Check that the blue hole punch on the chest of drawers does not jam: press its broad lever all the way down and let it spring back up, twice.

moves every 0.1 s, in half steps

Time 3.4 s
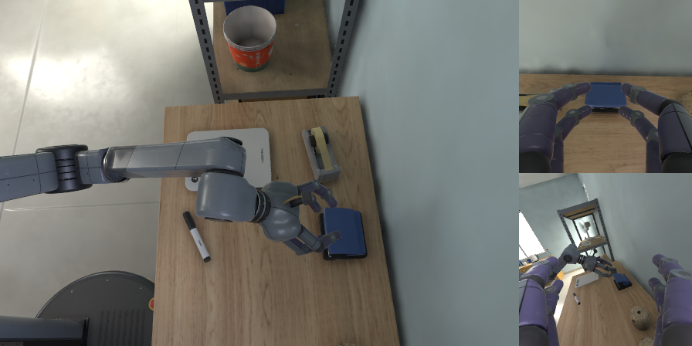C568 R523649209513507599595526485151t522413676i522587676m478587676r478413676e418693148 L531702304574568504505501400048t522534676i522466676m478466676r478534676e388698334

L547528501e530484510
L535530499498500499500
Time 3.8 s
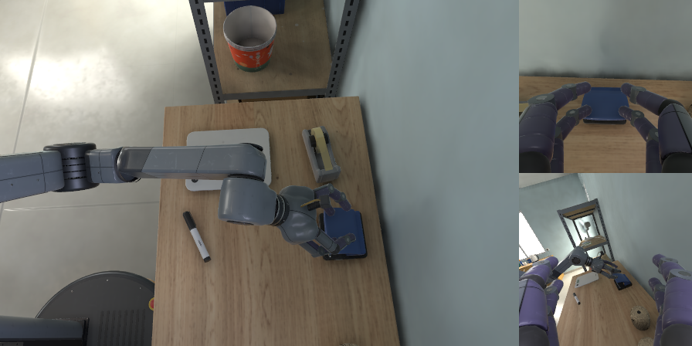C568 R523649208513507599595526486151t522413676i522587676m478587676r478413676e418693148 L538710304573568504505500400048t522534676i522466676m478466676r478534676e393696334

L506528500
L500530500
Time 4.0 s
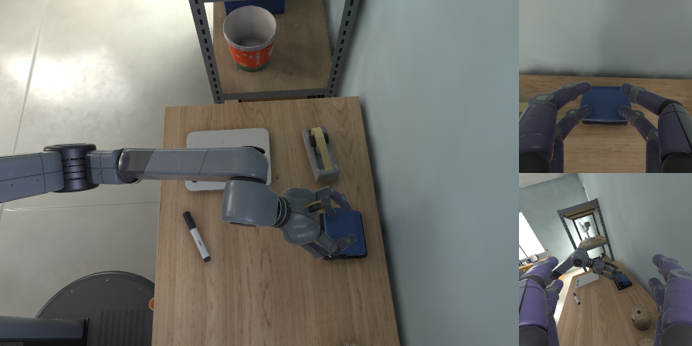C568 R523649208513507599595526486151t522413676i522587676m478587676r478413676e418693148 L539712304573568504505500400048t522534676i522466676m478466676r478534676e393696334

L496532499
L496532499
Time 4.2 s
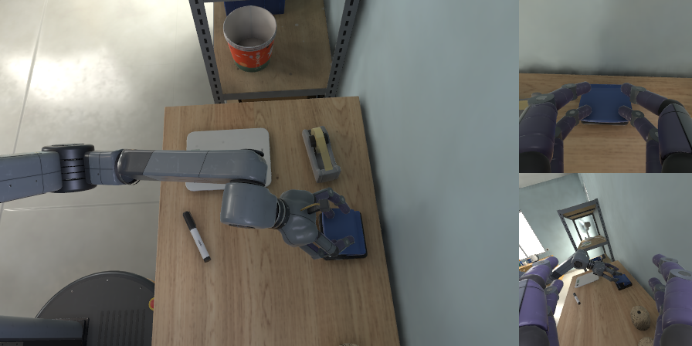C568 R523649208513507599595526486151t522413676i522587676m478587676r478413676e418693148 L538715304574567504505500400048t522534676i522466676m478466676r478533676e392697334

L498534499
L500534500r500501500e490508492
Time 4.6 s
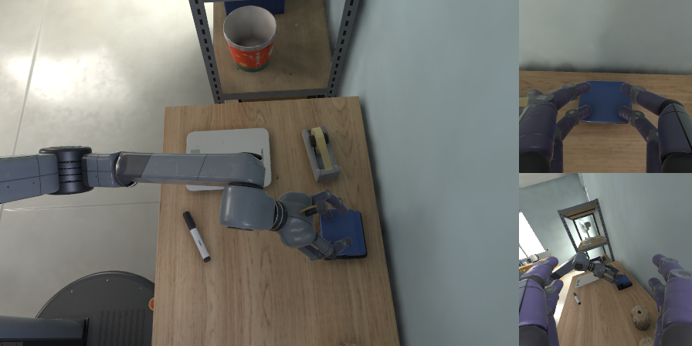C568 R522648208513507599595526486151t522413676i522587676m478587676r478413676e418693148 L538717304574567504505500400048t522534676i522466676m478466675r478533675e390697333

L502530501r500502501
hold
hold
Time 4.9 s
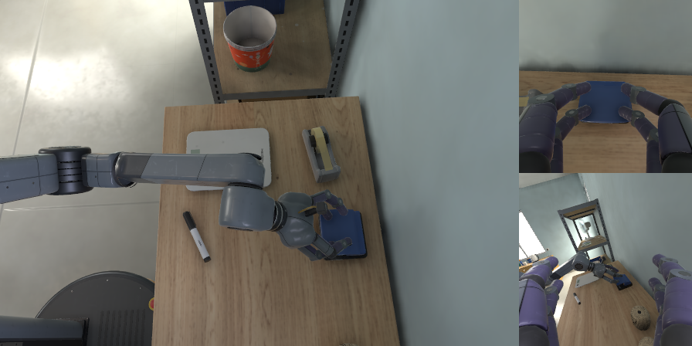C568 R522648208513507599595526486151t522413676i522587676m478587676r478413676e418693148 L538717304574567504505500400048t522534676i522466676m478466675r478533675e390698333

L504520501
L504508501r500502502
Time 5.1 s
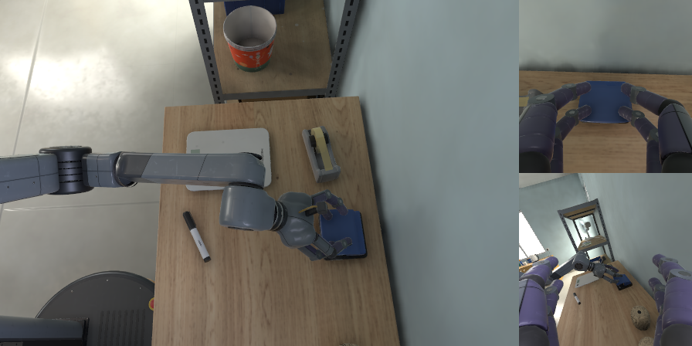C568 R523649208513507599595526486151t522413676i522587676m478587676r478413676e418693148 L538717304574567504505500400048t522534676i522466676m478466675r478533675e390697333

L506490500
L504478500m500500501
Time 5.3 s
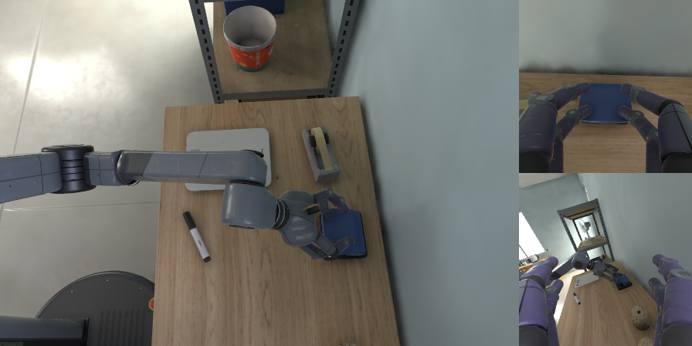C568 R523649208513507599595526486151t522413676i522587676m478587676r478413676e418693148 L539714304574568503505500400048t522534676i522466676m478466676r478533676e391697334

L502474501m500500501
L500474500
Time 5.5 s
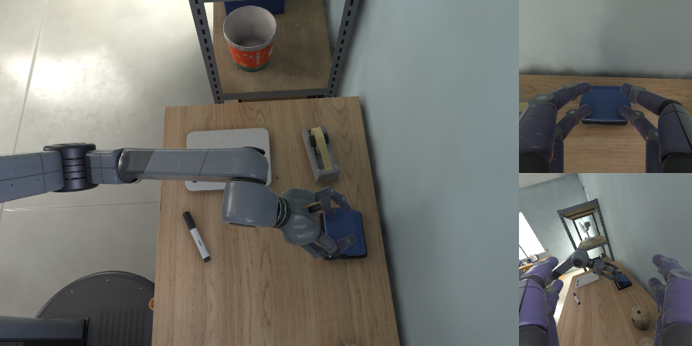C568 R523649208513507599595526486151t522413676i522587676m478587676r478413676e418693148 L539712304573568503505500400048t522534676i522466676m478466676r478534677e392696334

L500478500r500501500
L500486500m500500499r500500499e506492511
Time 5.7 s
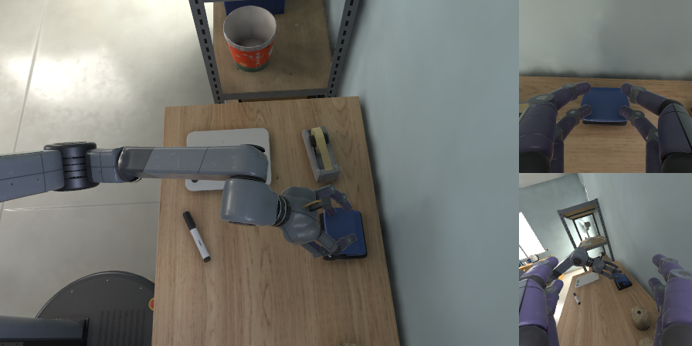C568 R523649208513507599595526486151t522413676i522587676m478587676r478413676e418693148 L539710304573568504505500400048t522534676i522466676m478466677r478535677e393696335

Lr500499499e504488517
L500502500e502488516
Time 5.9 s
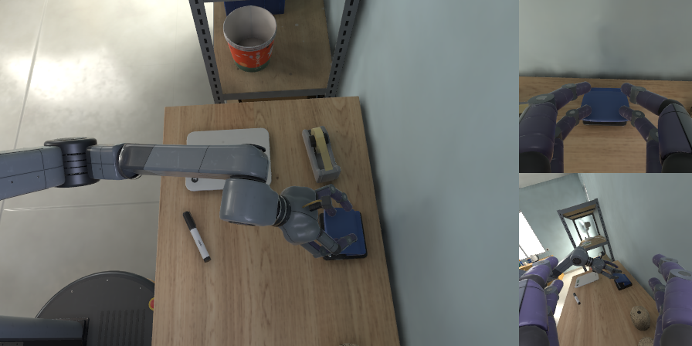C568 R523649208513507599595526486151t522413676i522587676m478587676r478413676e418693148 L539709304573568504505500400048t522534676i522466676m478466676r478534676e394694337

L500512500e498494510
L498520499
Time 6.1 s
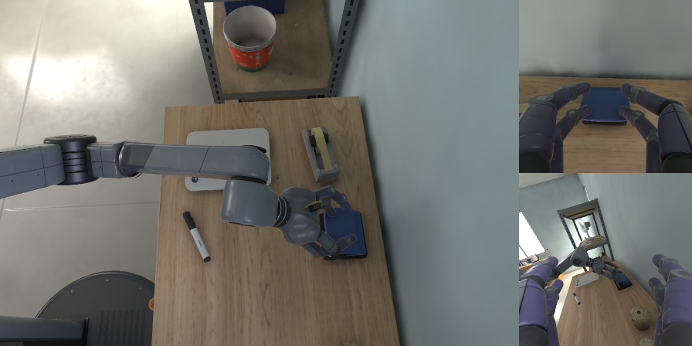C568 R523649209513507599595526486151t522413676i522587676m478587676r478413676e418693148 L539711304573568504505500400048t522534676i522466676m478466676r478534676e394694338

L498528499
L497536501
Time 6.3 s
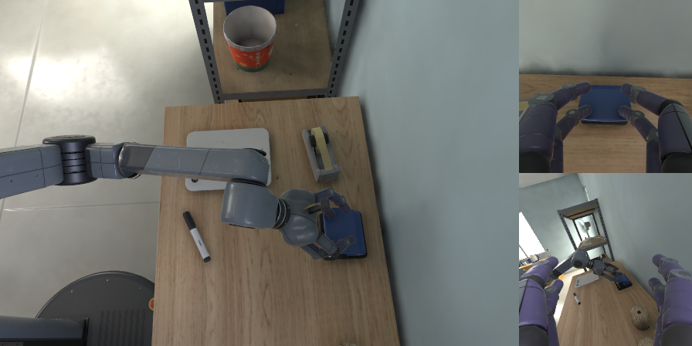C568 R523649208513507599595526486151t522413676i522587676m478587676r478413676e418693148 L539714304574568503505500400048t522534676i522466676m478466676r478533676e393694338

L497536501
L497538501
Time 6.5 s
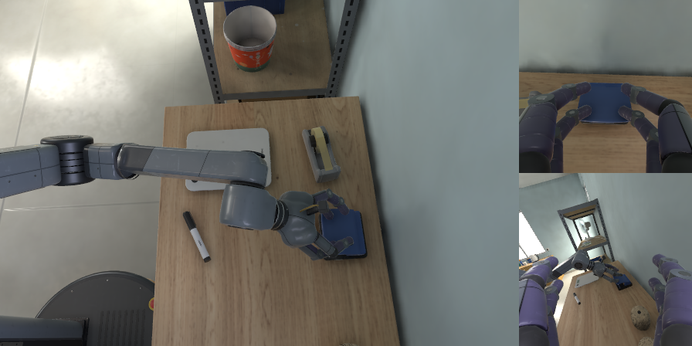C568 R523648208513507599595526486151t522413676i522587676m478587676r478413676e418693148 L538716304574567503505500400048t522534676i522466676m478467675r478533675e392694338

L499538502
L501538503m500499501
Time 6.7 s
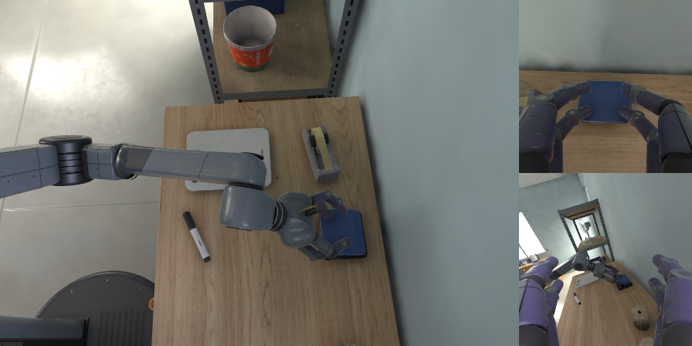C568 R522648208513507599595526486151t522413676i522587676m478587676r478413676e418693148 L538717304574567503505500400048t522534676i522466676m478467675r478534675e391694338

L504536501
L504540501m500499502
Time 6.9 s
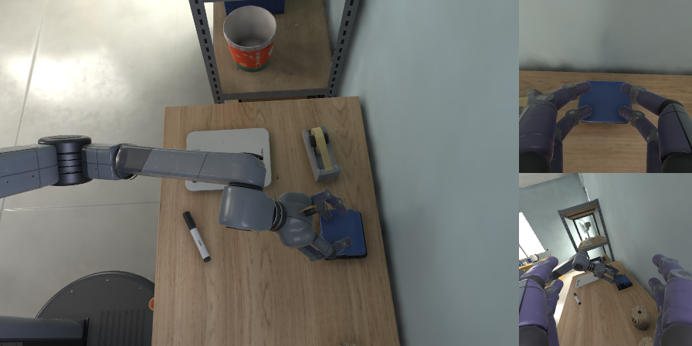C568 R522648208513507599596526486151t522413676i522587676m478587676r478413676e418693148 L538717304574567503505500400048t522534676i522466676m478466675r478534675e391694338

Lr500501502
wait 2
L504528501t500509500i500491500m500489502r500511502e497506492
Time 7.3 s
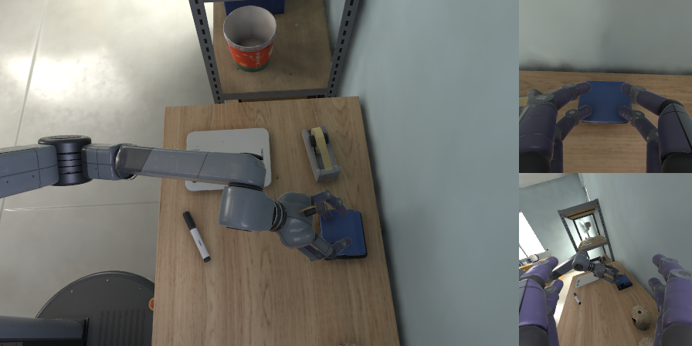C568 R522648208513507599595526486151t522413676i522587676m478587676r478413676e418693148 L538717304574567503505500400048t522534676i522466676m478466675r478533675e391694338

L506514502t500517500i500483500m500478502r500522501e501504492
L506494502t500524500i500476500m500464501r500535500
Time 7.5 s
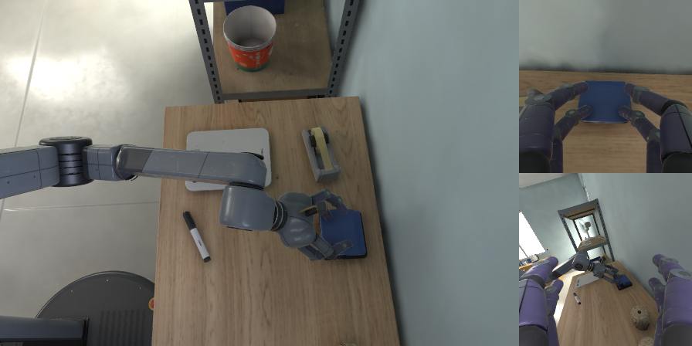C568 R523649208513507599595526486151t522413676i522587676m478587676r478413676e418693148 L538717304574568503505500400064t522542676i522459676m478463676r478537676e391695337

L506474502t500525500i500473500m500453498r500546497
L499464502t500521500i500477500m500453494r500533497
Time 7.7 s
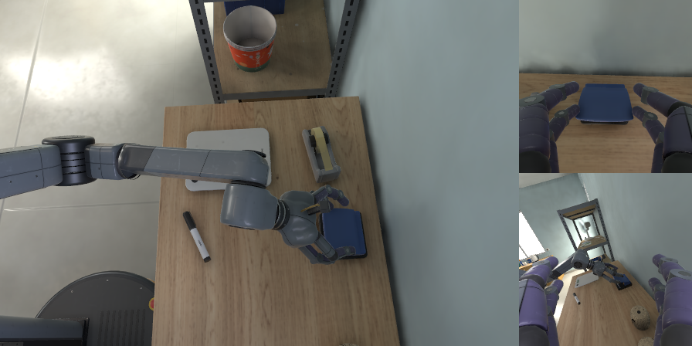C568 R523649208513507599595526486151t522413676i522587676m478587676r478413676e418693148 L538714304573568504505500400097t522559676i522443677m478435677r478566676e393694338

L496450500t500513500m500474494r500510499
L483440500i500493499m500502500r500495501e502494507
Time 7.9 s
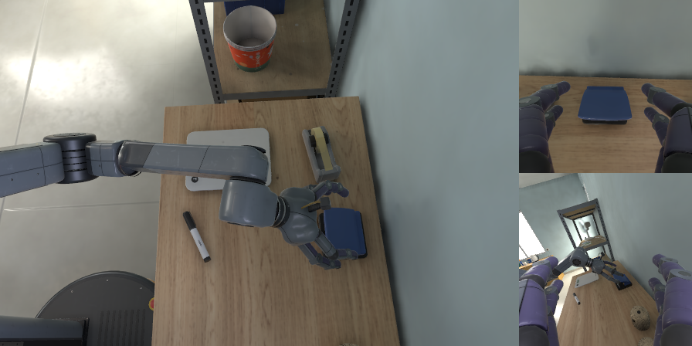C568 R523649209513507599595526486151t522413676i522587676m478587676r478413676e418693148 L538709304573568504505500400121t522570676i522430677m478412672r478580674e393693339

L468436498i500498499m500515503e494494510
L454436497m500515504r500495501e486492520
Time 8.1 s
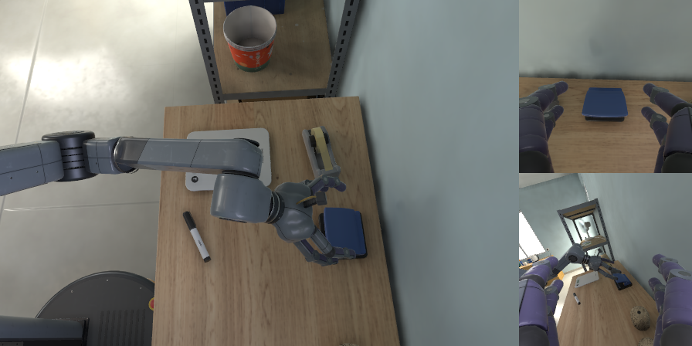C568 R523649209513507599595526486151t522413676i522587676m478587676r478413676e418693148 L536704304574568503505500400124t522572676i522428676m478416673r478575675e393692340

L442436499m500508502e480490524
L439444497e476492523
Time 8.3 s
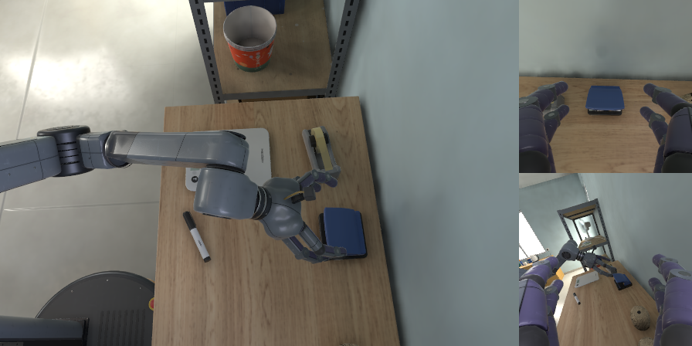C568 R523649208513507599595526486151t522413676i522587676m478587676r478413676e418693148 L528695303574567503505500400124t522572676i522428676m478426676r478573676e390691343

L441452498e477492521
L449462497m500501500e481494516
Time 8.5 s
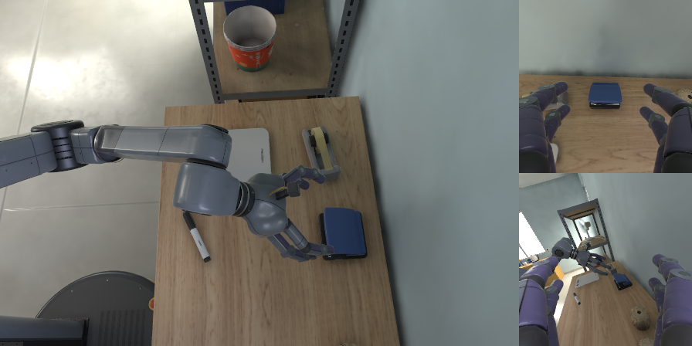C568 R523649209513507599595526486151t522413676i522587676m478587676r478413676e418693148 L523690303574567503505500400124t522572676i522428676m478427676r478572676e387691345

L460474497
L475484499
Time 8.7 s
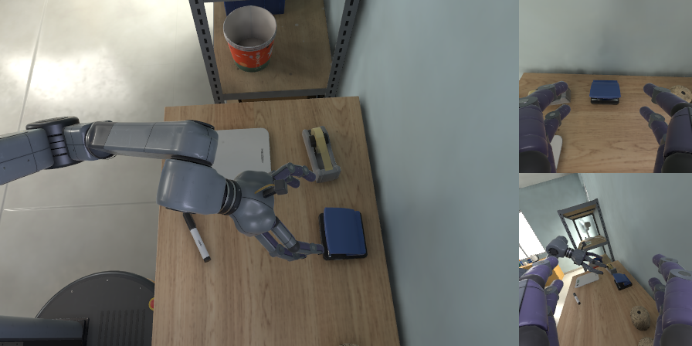C568 R523649208513507599595526486151t522413676i522587676m478587676r478413676e418693148 L517686303574567503505500400124t522572676i522428676m478428676r478572676e385690347

L486492499
hold
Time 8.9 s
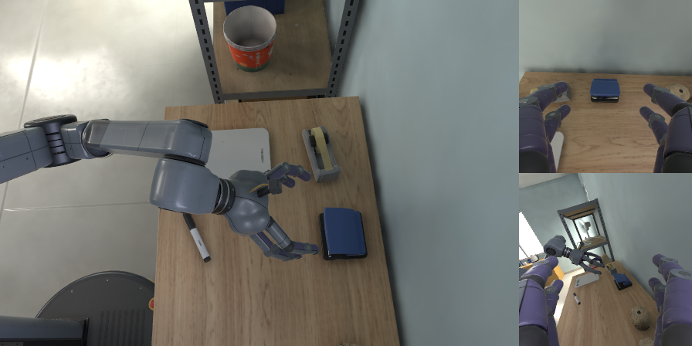C568 R523649208513507599595526486151t522413676i522587676m478587676r478413676e418693148 L515685303574568503505500400124t522572676i522428676m478428676r478572676e384690347

hold
hold
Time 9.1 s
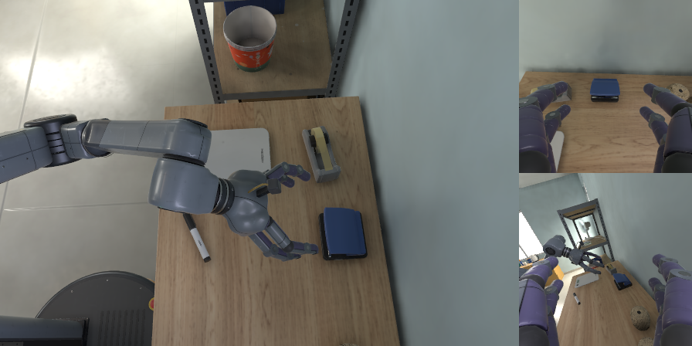C568 R523649208513507599595526486151t522413676i522587676m478587676r478413676e418693148 L515685303574568503505500400124t522572676i522428676m478428676r478572676e384690347

hold
hold
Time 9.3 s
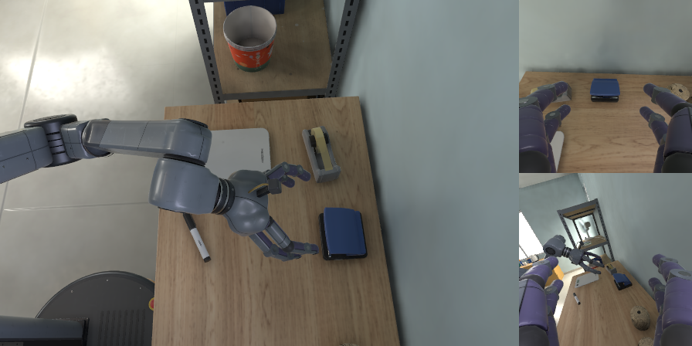C568 R523649208513507599595526486151t522413676i522587676m478587676r478413676e418693148 L515685303573568504505500400124t522572676i522428676m478428676r478572676e385690347

hold
hold
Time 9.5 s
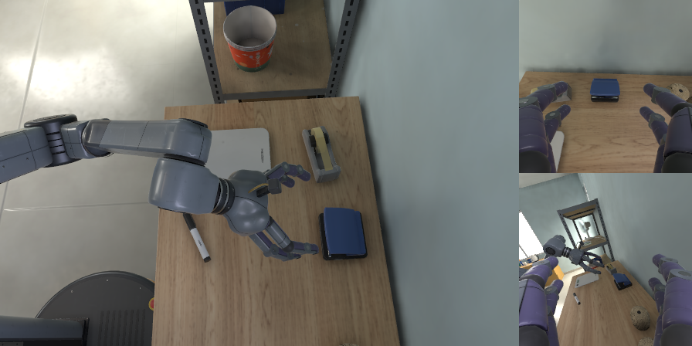C568 R523649208513507599595526486151t522413676i522587676m478587676r478413676e418693148 L515685303573568504505500400124t522572676i522428676m478428676r478572676e385690347

hold
hold
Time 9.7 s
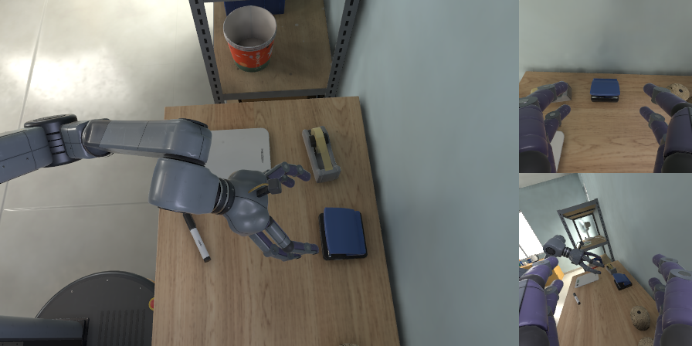C568 R523649208513507599595526486151t522413676i522587676m478587676r478413676e418693148 L515685303573568504505500400124t522572676i522428676m478428676r478572676e385690347

done
